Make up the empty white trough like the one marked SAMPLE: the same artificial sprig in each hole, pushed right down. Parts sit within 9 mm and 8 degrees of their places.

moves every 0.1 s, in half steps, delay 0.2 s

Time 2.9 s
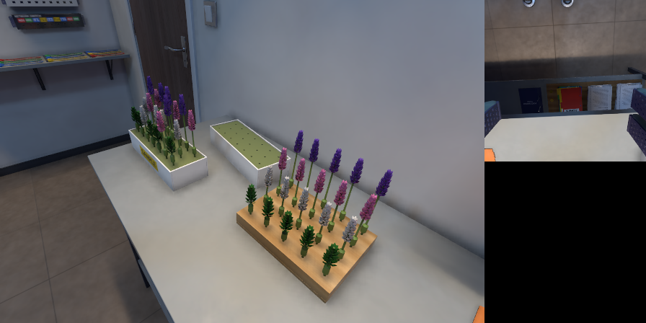C534 R433546278500600500441500581120e354528281

hold
R500494500
R500480500e500482500
R500464500e500464500
R500458500e498456500
R500464500e498462500
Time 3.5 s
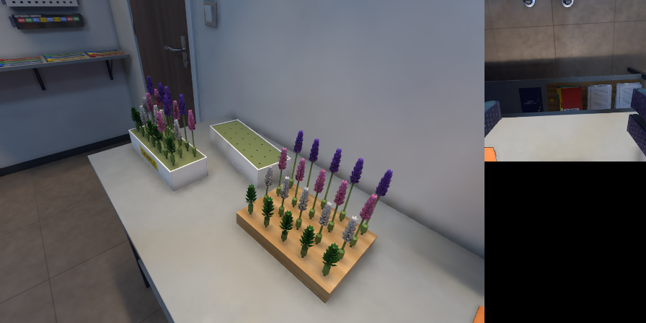C534 R433543278500600500441500581120e354527280

R500478500e498476500
hold
hold
hold
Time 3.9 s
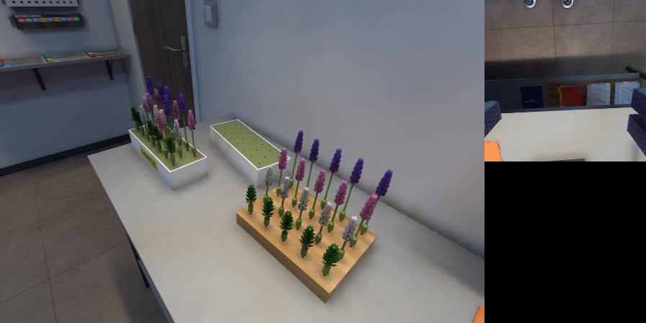C534 R433537278500600500441500581120e354519281

hold
hold
B503503500
B508508500
B513513501
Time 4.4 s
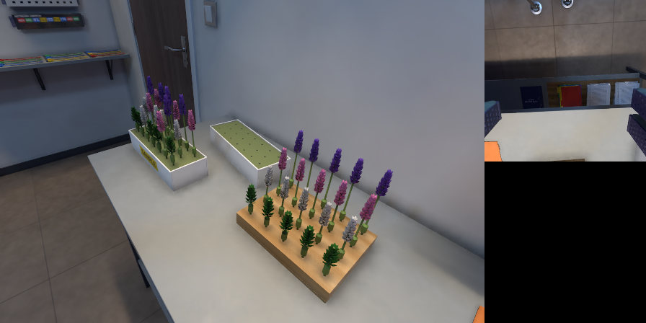C534 R433537278500600500441500581120e354519281

B518518501
B523524502
B528529502
B532532502
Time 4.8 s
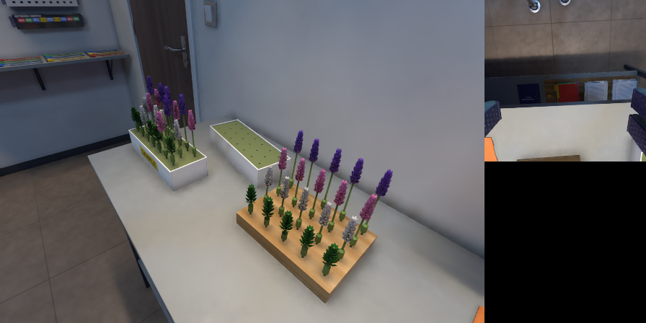C534 R434537286500600500441500581120e355519287

B536535502
B539539502
B541542503
B542543503
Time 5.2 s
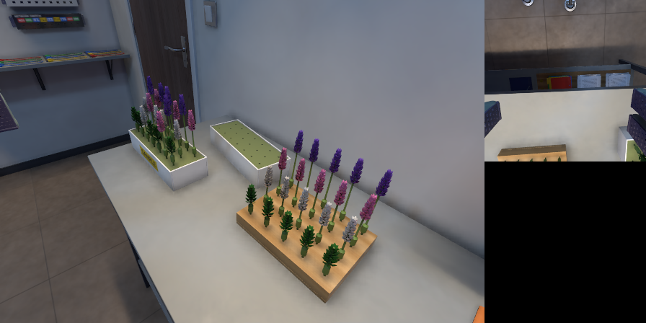C534 R437537306500600500440500580120e357519305

B544544503
B545544502
B546546502
B545545503
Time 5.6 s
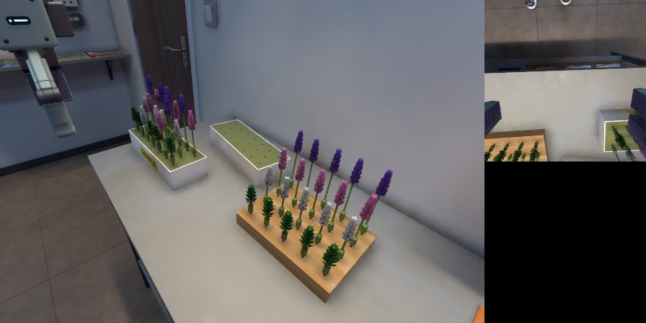C534 R439537332500600500440500580120e360519329

B544544503
B541542503
B538539502
B535536502
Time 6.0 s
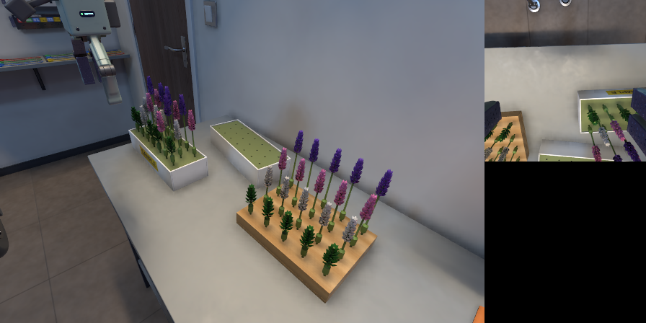C534 R442537358500600500439500579120e363519355

B533533502
B529529502
B524523502
B518518501
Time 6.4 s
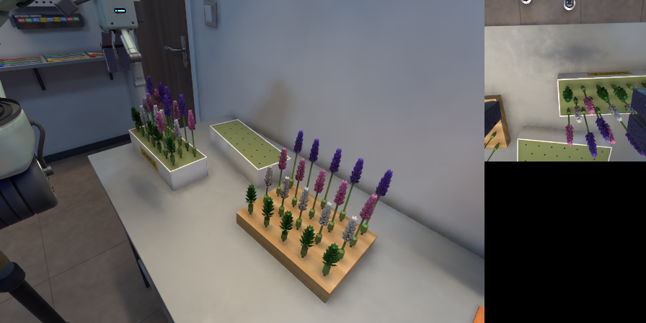C534 R444537379500600500439500579120e364519377

B513514501
B508509500
hold
hold
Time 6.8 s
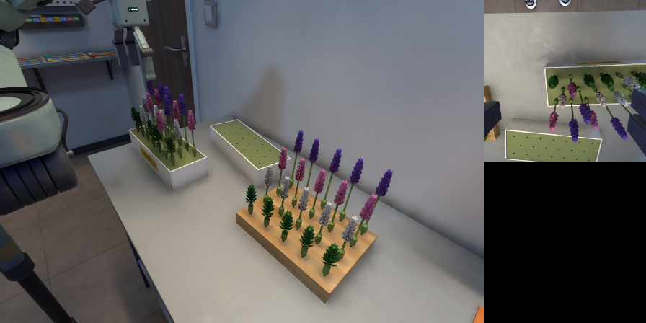C534 R445537389500600500438500579120e365519388

hold
hold
hold
hold
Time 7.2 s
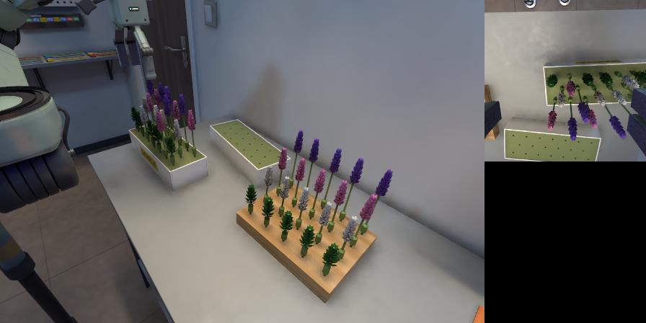C534 R445537389500600500438500579120e366519389

R502500500500500500460
R510504500500500500460
R522508498500500500460
R543516493500500500460e535498526
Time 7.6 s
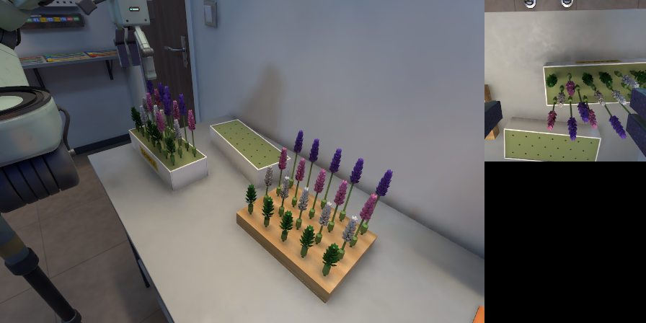C534 R445537390500600500438500579116e366519389

R565524487500500500460e553498538
R583532476500500500460e570494541
R593538464500500500460e583494545
R593538453500498500460e586488538
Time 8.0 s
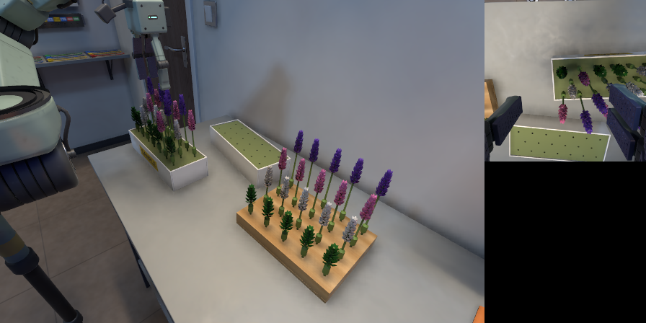C534 R455541388500600500438500579083e372519394

R590538448500498498460e589490531
R589540440500500498464e592488525
R588540436500500498500e595486520
R586540434e605500522
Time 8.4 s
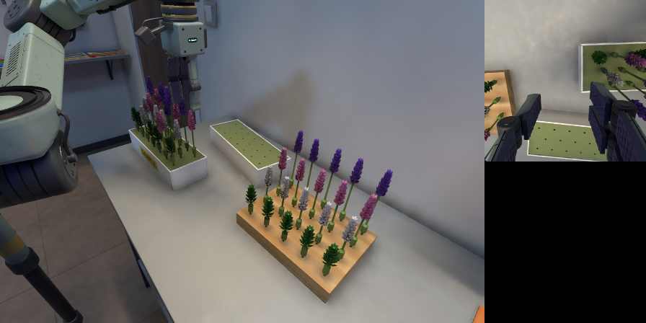C534 R474549378499600500438500578046e390516402

R584538435e611510519
R584538435e619522518
R582538435e615516507
R575536438e604516500
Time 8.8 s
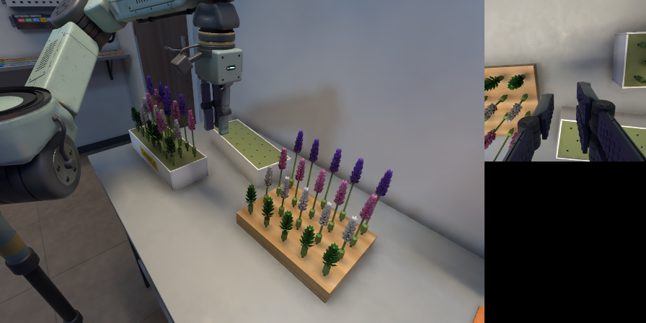C534 R492557365499600500438499578024e412515406

R562530449500498498500e591524498
R545520464e567524499
R527514479e538514497
R512504490
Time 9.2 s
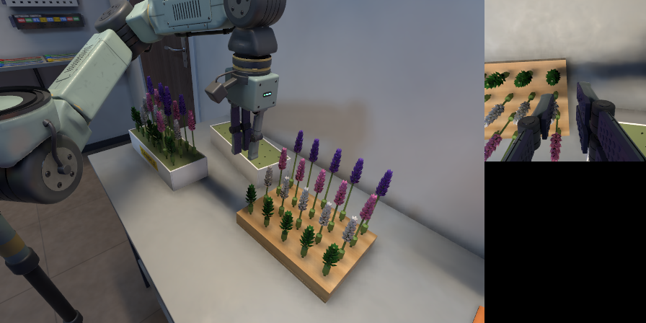C534 R505563355499600500437499578024e434519407

hold
R500500500
hold
R500502500500500500507
R500510500
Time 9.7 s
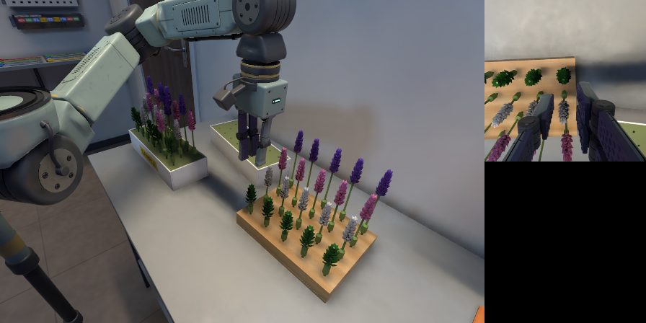C534 R509565352500600500437500578024e439520407

R502524498
R501548494
R501566492
R501578496
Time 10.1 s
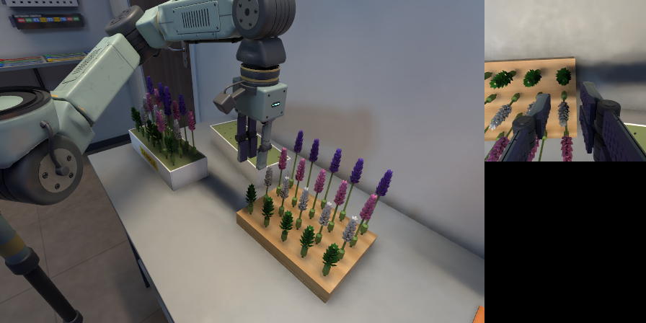C534 R509567352500600500437500578031e439521407

R500576498
R500558500
R500536500
R500516500
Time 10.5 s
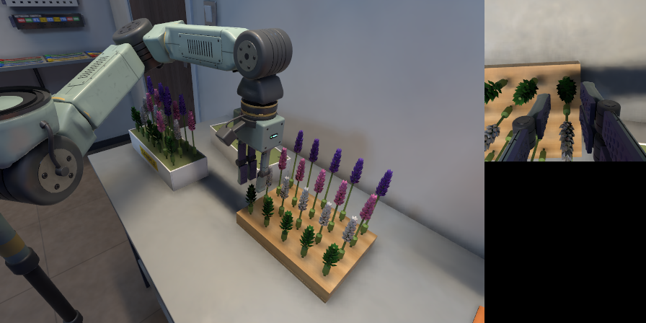C534 R509582351500600500437500578031e440528409

hold
R500500500
R500500500500500500485
hold
hold
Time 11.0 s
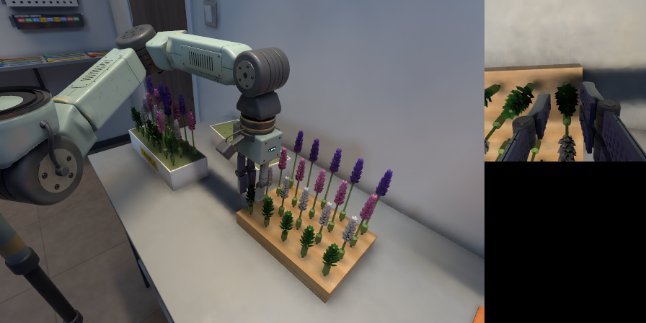C534 R509586351500600500437500578031e441530410

hold
hold
hold
hold
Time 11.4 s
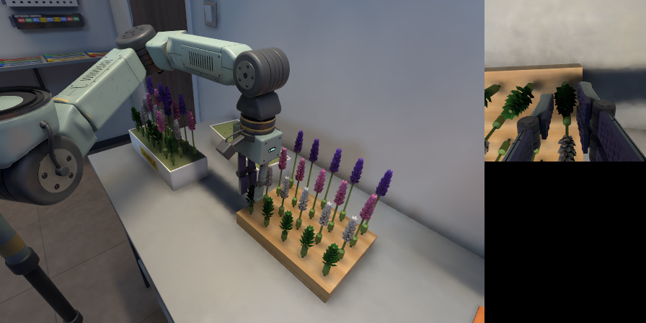C534 R509587351500600500437500578024e441530410

hold
hold
R500486500
R500472500
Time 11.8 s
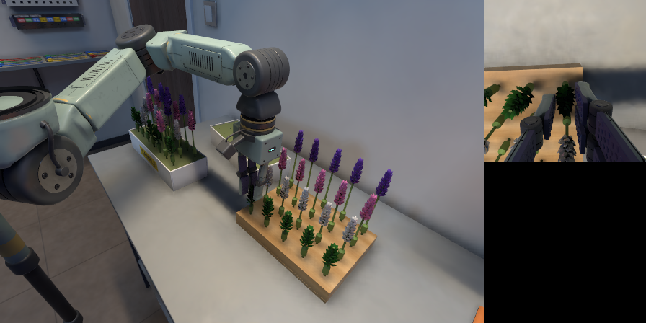C534 R509587351500600500437500578020e441530410

R500456500
R498448500
R495442509
R491442520
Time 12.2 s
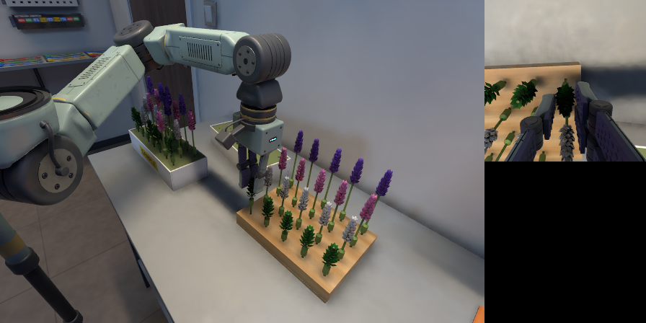C534 R509580351500600500437500578020e440528409

R489446541
R487454563
R485468588e443504512
R486478606
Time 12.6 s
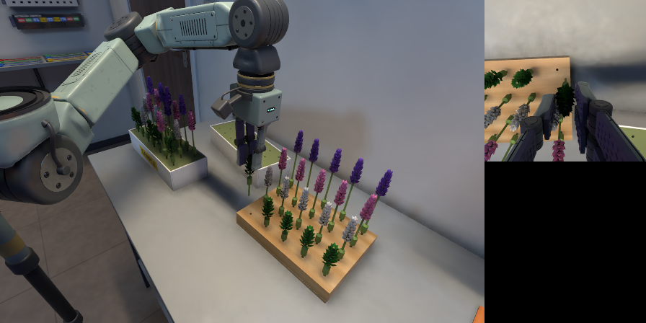C534 R507568356500600500437500578020e436524409

R487490614
R488496616
R488502616e448506505
R490504617e451488496
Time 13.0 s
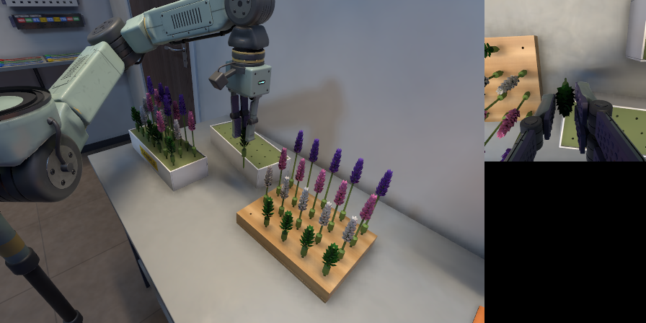C534 R504564378500600499437500578020e425527412

R490506617e459492497
R491506613
R491506603
R493506588
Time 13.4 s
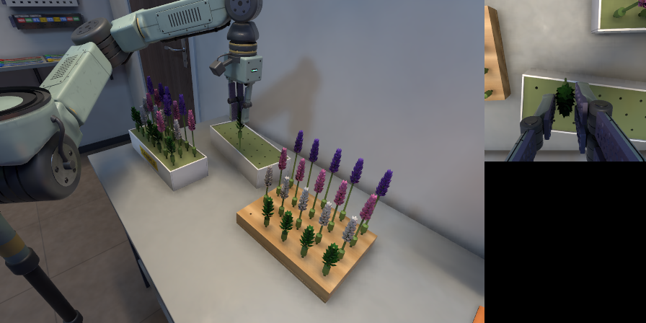C534 R501565402500600499437500578020e415527412

R494504562
R497504539
R499502518
hold
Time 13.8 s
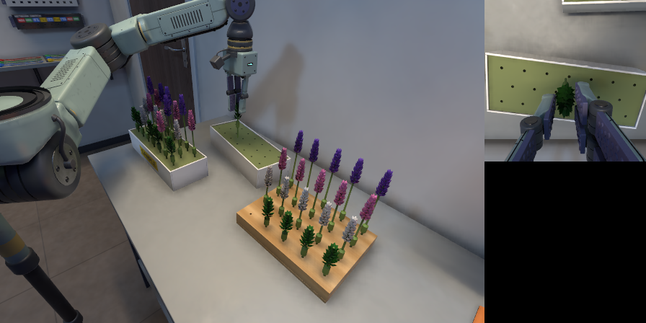C534 R499566418500600499437500578020e413530413

hold
hold
hold
R501512496
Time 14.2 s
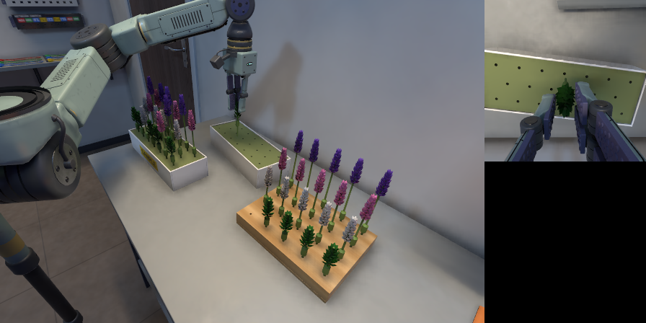C534 R499566420500600500437500578020e413530413

R501524494
R499528496
R498524500
R500522500
R500522500
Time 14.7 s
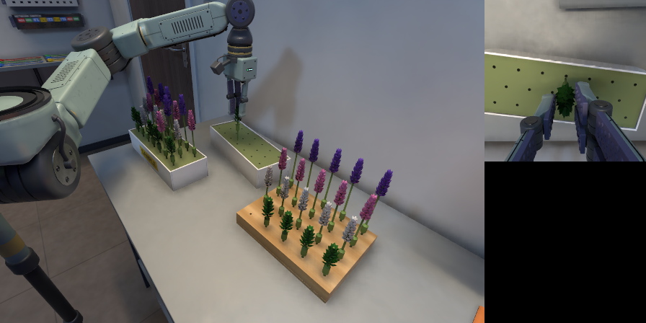C534 R499570419500600500437500578020e412532413

R500514500
R500504500
hold
hold
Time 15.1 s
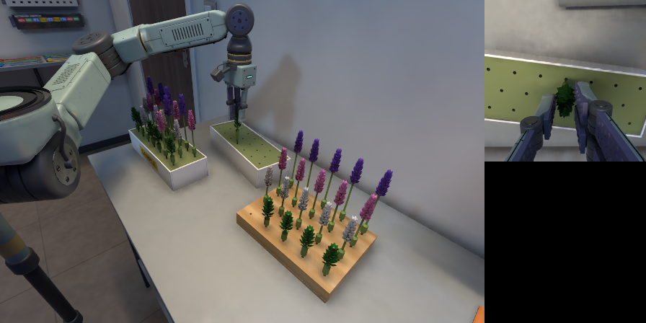C534 R499574419500600500437500578020e412534414

R500512500
R500524500
R500528500
R500522500
R500512500
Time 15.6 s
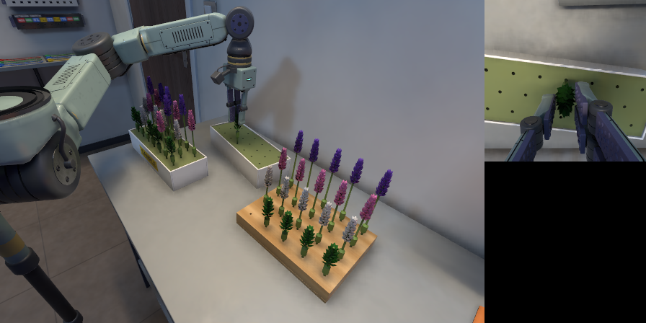C534 R499576419500600500437500578020e412535414

hold
hold
R500502500500500500510
R500502500500500500509
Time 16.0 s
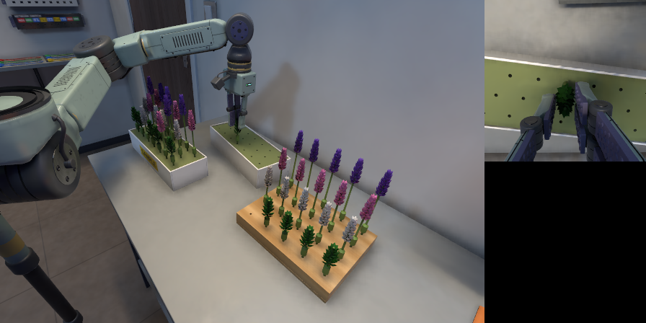C534 R499579419500600500437500578020e411537414

hold
hold
R500494500
R500482500
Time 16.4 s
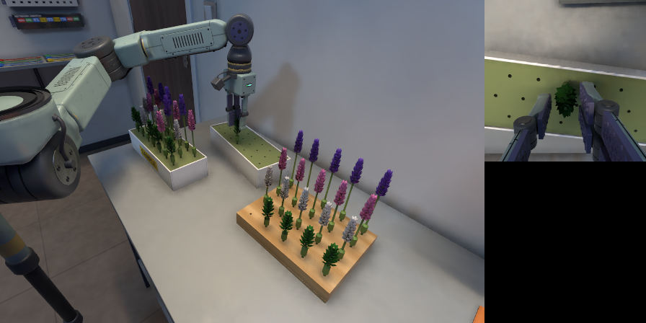C534 R499579419500600500437500578029e411537414

R500466500
R500452500
R501444494500498500500
R503440483500494500500
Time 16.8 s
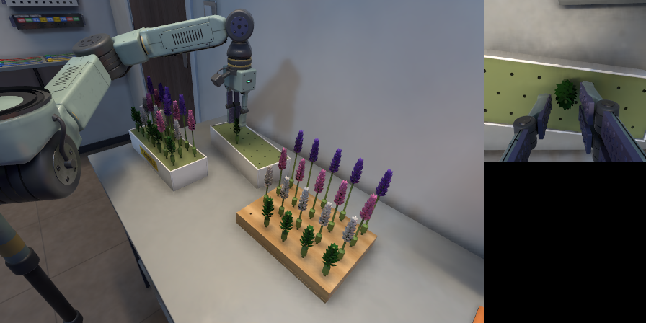C534 R499576419500600500437500578029e411535414

R509446460500490500500
R515458433500484500500
R521474409500478500500
R522490395500474500500
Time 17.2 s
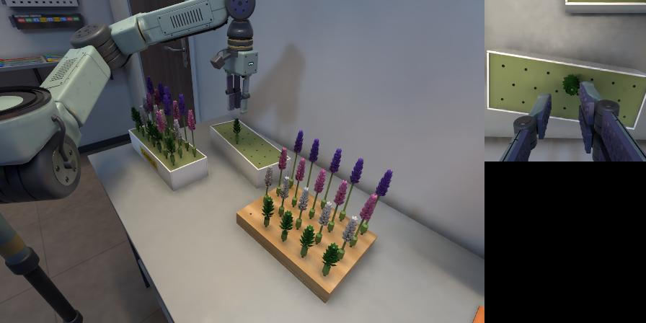C534 R500564415500600500434500575029e414529412

R524502390500472500500e526468487
R522508393498470500500e530468487
R524512392498468500500e536470486
R524516392498468500500e547490492
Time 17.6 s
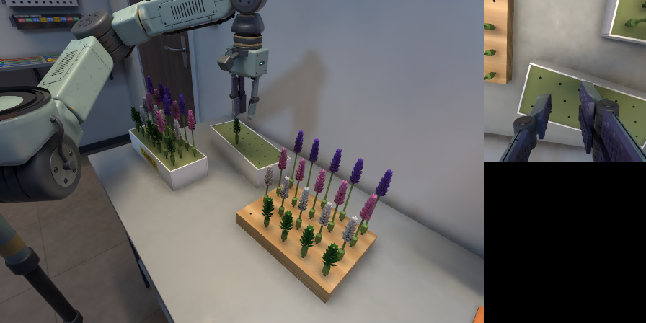C534 R505561395500600501422499563029e418522410

R524518390498468500500e558502494
R522518395498468498500e560504494
R524520394500470498500e572510492
R524522394500472500500e577510489
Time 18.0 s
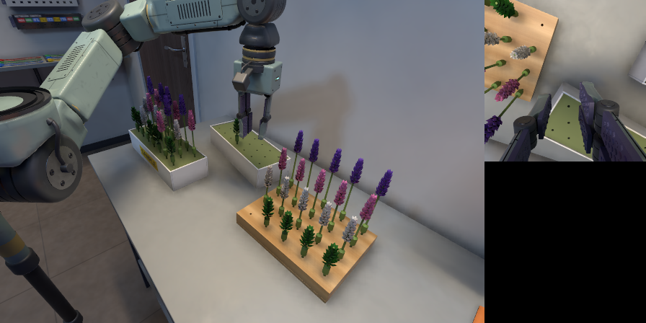C534 R510564373499600500410499544029e428519408

R522522403498478500500e581524488
R520520413498482500500e571518486
R515516433498488498500
R511510456500492498500
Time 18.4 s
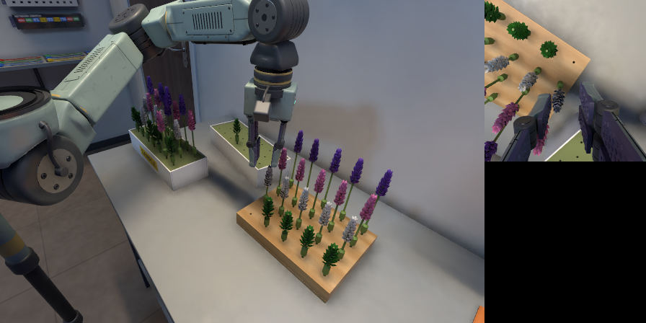C534 R514567354500600501404499527029e444521406

R506504477
R503502491
hold
hold
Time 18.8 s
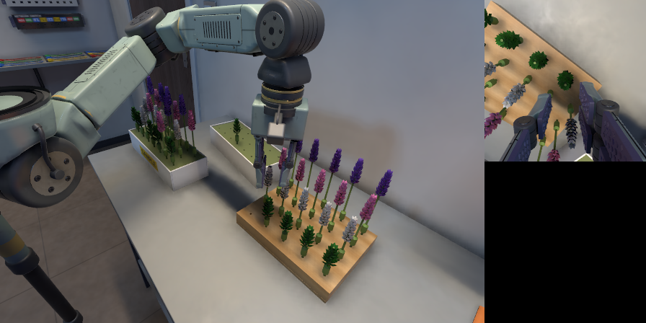C534 R517570341500600500402500519029e452521403

hold
R500508502
R498518502
R498536502
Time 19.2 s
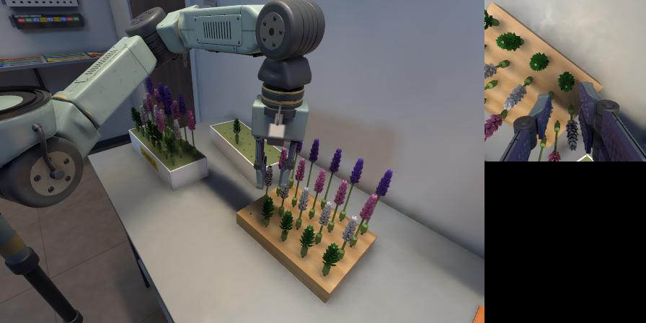C534 R517570341500600500402500519029e452521403

R498548500
R500556500
R500556500
R500542500
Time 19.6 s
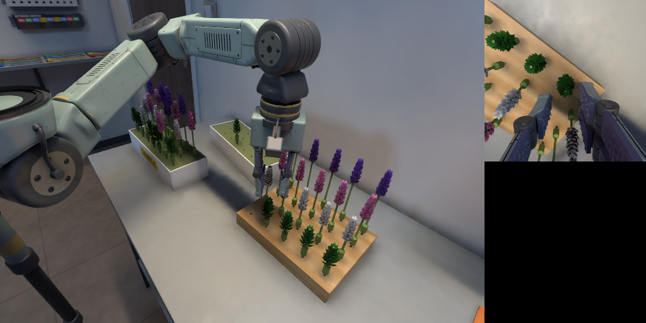C534 R517577342500600500402500519029e452524404

R500526500
hold
hold
R500500500
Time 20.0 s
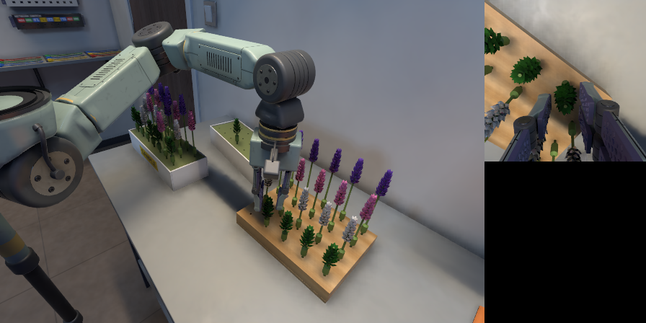C534 R517586342500600500402500519029e452528405

R500500500500500502487
hold
hold
hold
hold
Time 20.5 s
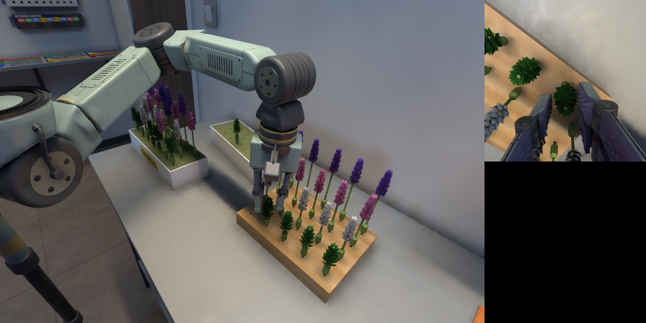C534 R517586342500600500402500519025e453528405

hold
hold
hold
R500488500500500500495
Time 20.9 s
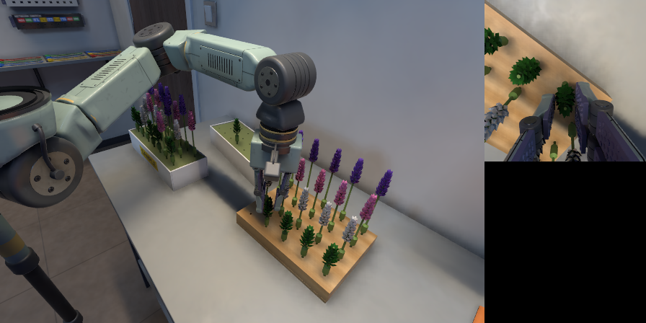C534 R517586342500600500402499519021e453528405

R500474500
R500458500
R498448502
R493442507
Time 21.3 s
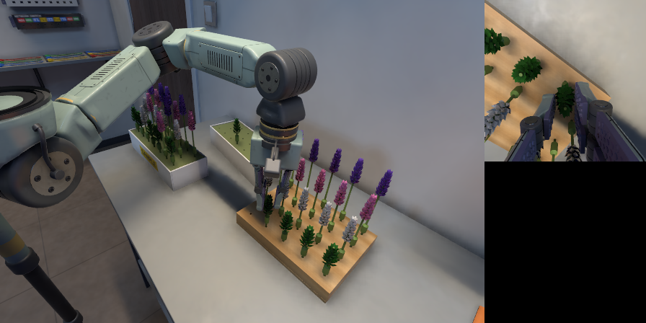C534 R517585342500600500402499519020e453527405

R486444515
R479450534
R473456555
R474468582
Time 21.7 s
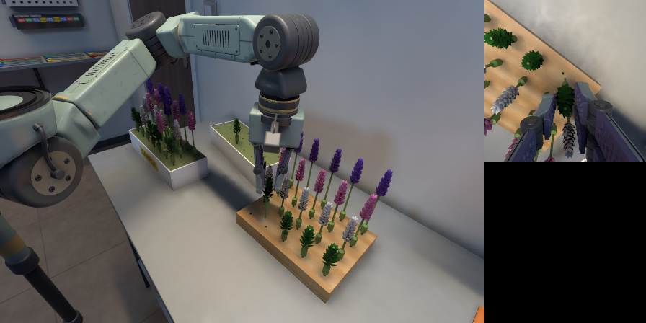C534 R516573343500600500402500519020e450523404

R479478599
R494490605
R506496606
R517500609
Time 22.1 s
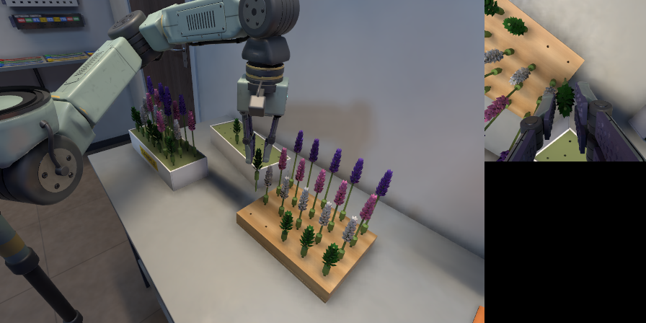C534 R510566358500600500402500519020e438524409

R521504608
R522506594
R521506576
R517502554
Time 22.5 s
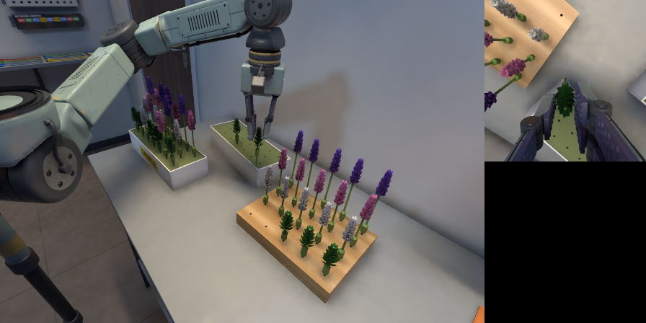C534 R513565380499600499402499519020e431528411

R510502533
hold
R503502504
R502500500
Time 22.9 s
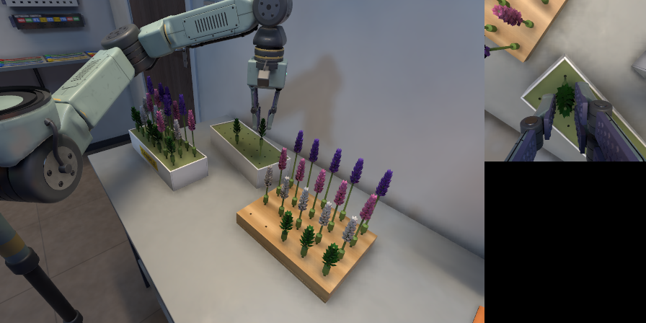C534 R516566392499600500402499519020e431530412

hold
R500502500
R500512498
R499522496
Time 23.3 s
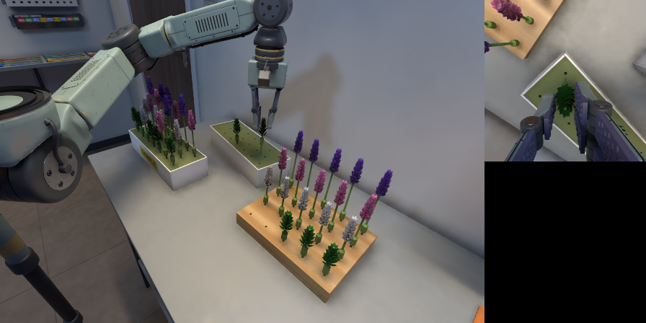C534 R516566393499600500402499519020e431530412

R499526496e490502502
R498524498e488494500
R498522500e487488498
R500520500e489490498
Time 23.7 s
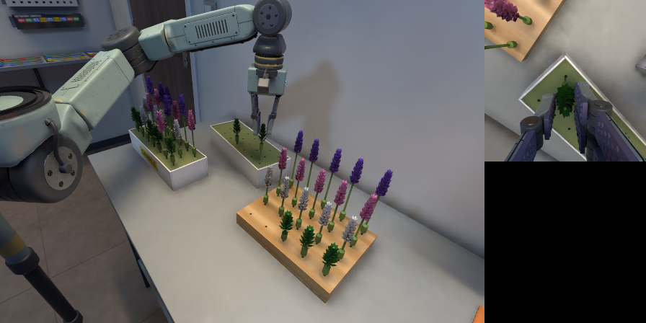C534 R516570393499600500402499519020e431531412

R500514500e494494499
Re496498501
hold
hold
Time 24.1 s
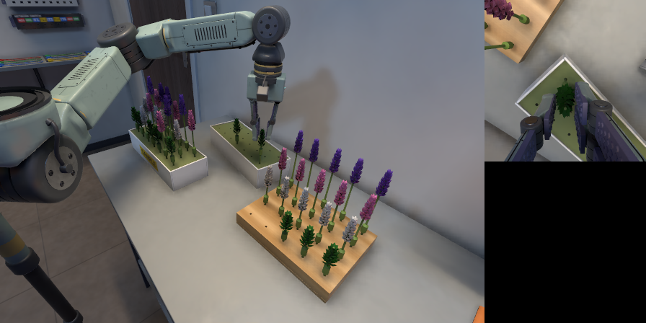C534 R516574392500600500402499519020e429529412

R500514500
R500524500
R500526500
R500520500
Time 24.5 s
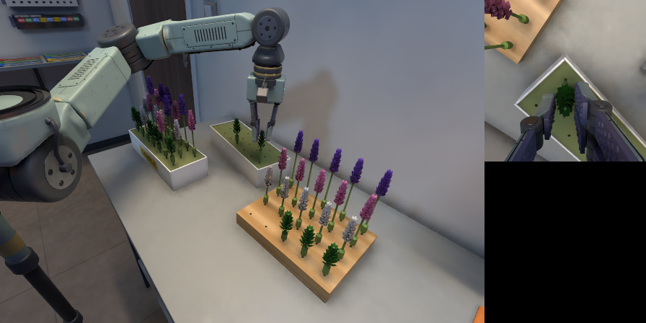C534 R516575392499600500402499519020e429530412

R500512500
hold
hold
R500502500500500500510
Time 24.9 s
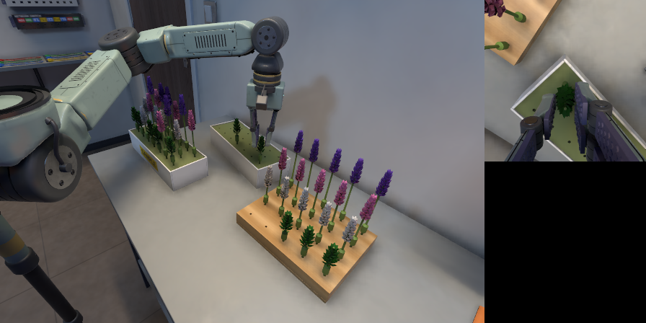C534 R516579393500600500402500519020e429532413

R500502500500500500509
hold
hold
R502494500
R502482500
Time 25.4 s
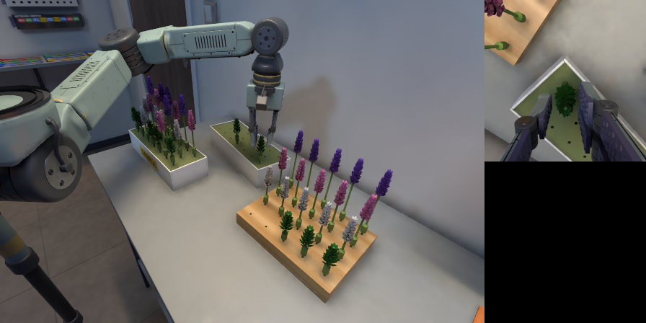C534 R516579393500600500402500519029e429532413

R500466500
R500450500
R501442492
R503442479
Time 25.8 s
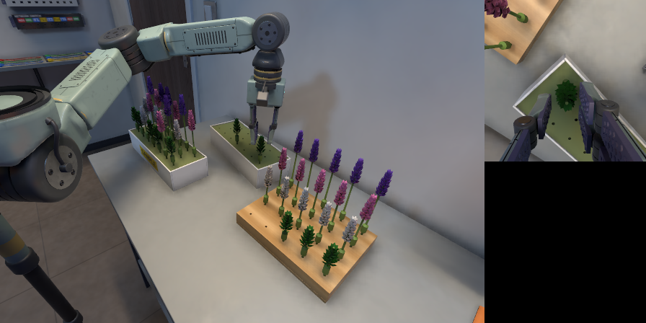C534 R516575393500600500402500519029e429530412

R506448454
R511460425
R515478400500500500503
R515494388
